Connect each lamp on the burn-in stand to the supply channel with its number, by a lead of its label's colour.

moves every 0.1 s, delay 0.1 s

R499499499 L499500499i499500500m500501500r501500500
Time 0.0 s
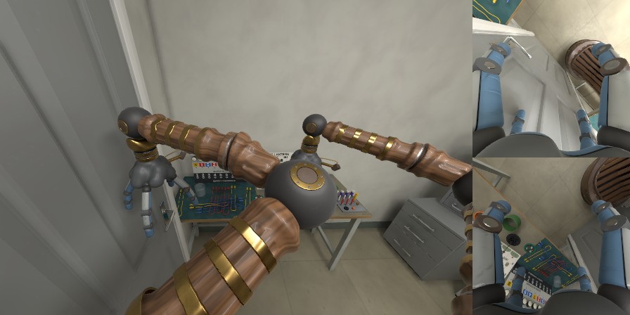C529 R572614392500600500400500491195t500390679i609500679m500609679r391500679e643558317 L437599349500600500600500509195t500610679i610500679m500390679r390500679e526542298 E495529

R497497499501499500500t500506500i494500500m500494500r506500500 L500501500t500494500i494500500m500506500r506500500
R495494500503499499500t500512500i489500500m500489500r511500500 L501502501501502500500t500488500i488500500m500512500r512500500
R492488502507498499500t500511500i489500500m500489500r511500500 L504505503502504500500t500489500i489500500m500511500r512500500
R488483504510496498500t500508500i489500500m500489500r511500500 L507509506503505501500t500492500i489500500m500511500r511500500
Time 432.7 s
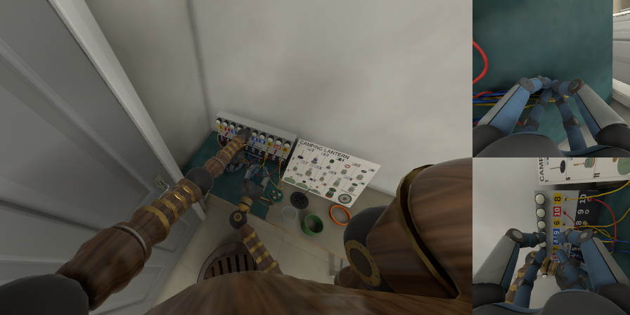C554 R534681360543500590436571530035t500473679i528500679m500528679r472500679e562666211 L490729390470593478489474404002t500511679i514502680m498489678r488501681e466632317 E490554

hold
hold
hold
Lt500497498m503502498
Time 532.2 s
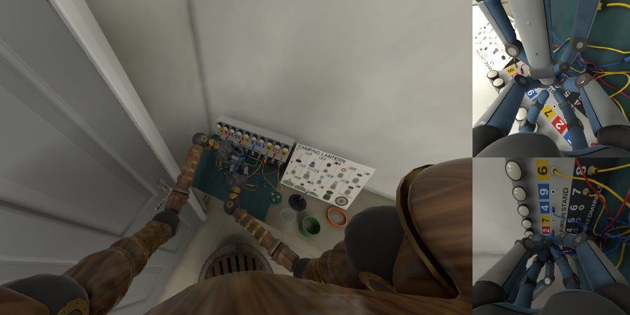C554 R509702386520502598430570513000t500490680i519500679m500510680r483501678e567675246 L507698395574566512448567447023t500522679i519500678m499480679r480500679e433662285 E490554

Rt500520487i472500483m500473480r526499484 Li509502505
Rt500523486i469501480m500469478r528499482
Rt500522486 Li510501504
Rm500470478
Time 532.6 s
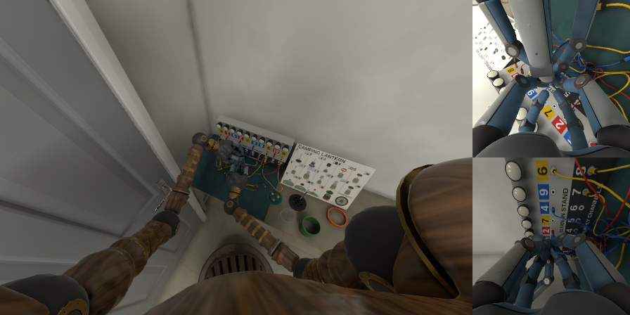C554 R510702386520502598430570513000t500492678i516499678m500508678r488501676e567675246 L507698395574566512448567447021t500521679i519501679m499480679r480500679e433662285 E490554

L502501497i510500504
R497497501 L503502495i511500504
R497497501500500499500
R497497501
L501500496i513502506
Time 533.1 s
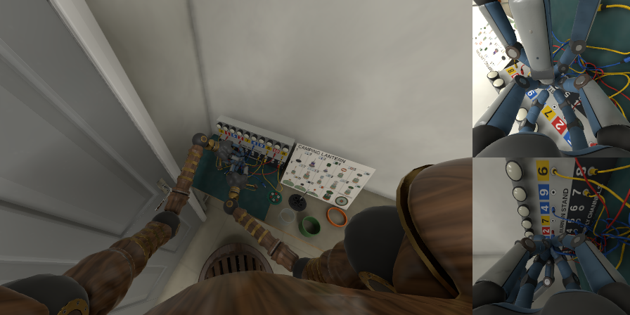C554 R509702386521502598431571514000t500492678i516499678m500507678r488500676e567675246 L507699395574566512448567447021t500521679i518499677m499480679r480500679e433662284 E490554

L498497496i514502506
L493492496i515502507
L489488496501500502500
L487485497503501505500i509503504
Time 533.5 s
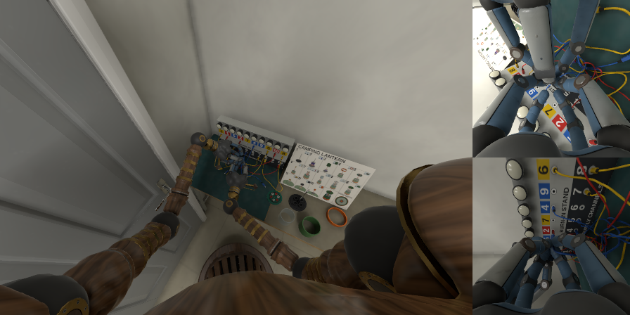C554 R509702386521502598431571514000t500492678i516499678m500507678r488500676e566675246 L504696394574567512448567447021t500521679i526499682m499480679r480500679e432662284 E490554

Rt500518488i474501484m500475482r521500486 L488483499505502508500i502503501
R504500497t500515490i478501487m500478485r517500489 L490483501507502511500i492500497
R509500495500501500500m500478486 L492484502508502513500t500499499i489499495r501500499
R517499491499503501500 L493484502509502514500i490499496m501501501r501500500
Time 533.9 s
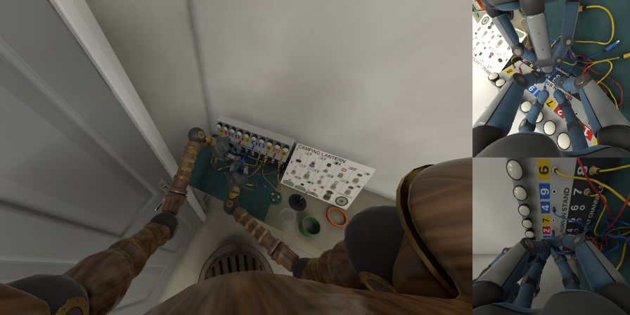C554 R510702386521502598431571513000t500492678i516499678m500508678r488500676e567675246 L499690394564575517438564454021t500521679i527501682m499480679r480500679e431663283 E490554

R525499488498504501500 L494484501509503515500t500499500m501501500
R533499484498505501500 L495485501509502514500i497499499m500501500
R540499482498506501500 L495486501508502513500
R542500482498506500500 L496489500506502511500
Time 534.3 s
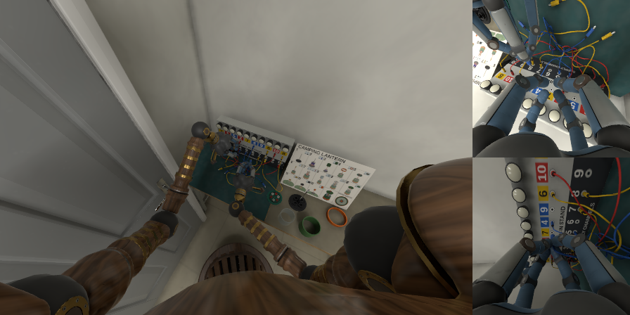C554 R522702380527505596431570516000t500492678i516499678m500508678r488500676e572674240 L496684395548584526424554465019t500520679i520500679m500480679r480500679e431662285 E490554

R541502483498506500500 L497493500504501507500
R536508488498506501500 L498496500502500503500
R531515494498506501500 L499498499501500501500
R527524501498506500500
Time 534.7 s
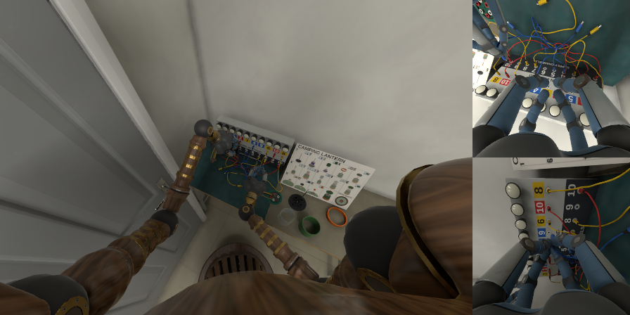C554 R540705375535509593431570519000t500492678i516499678m500508678r488500676e578671231 L494681396540587529418548469019t500520679i519500679m500480679r480500679e431661286 E490554

R523532507498505500500
R518534513499504501500t500516490i477501486m500477485r518500489
R516531517499503501500t500518488i474501483m500474481r521500486
R515526519498502500500t500521487i471501481m500472479r524500484
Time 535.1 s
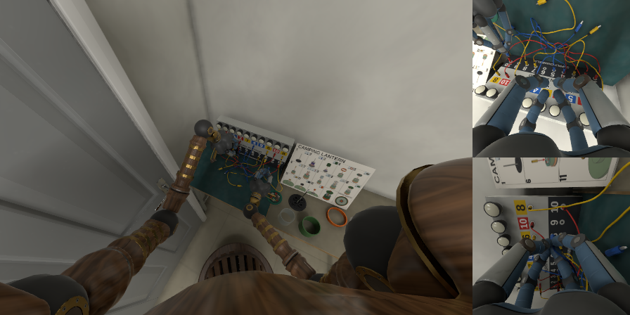C554 R550719379541511591432570523000t500492678i516499678m500507678r488500676e576672234 L494681396540587530418548469019t500520679i519500679m500480679r480500679e431661286 E490554

R515520521t500522485i469501479m500470477r526500482 L500499499
R512513521499501501500
R510508519
R508504514
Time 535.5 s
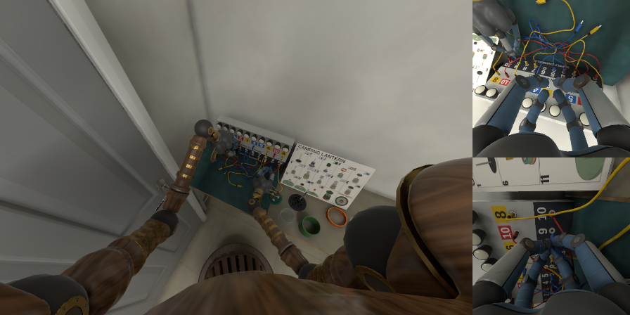C554 R556727389543512589433570523000t500492678i516499678m500507678r488500676e571674241 L494681396540587530418548469019t500520679i519500679m500480679r480500679e431661286 E490554

R505502509
R502500505t500518488i474501484m500474482r521500486
Rt500515491i478501487m500478486r517500490
R500499499m500478485r517500489
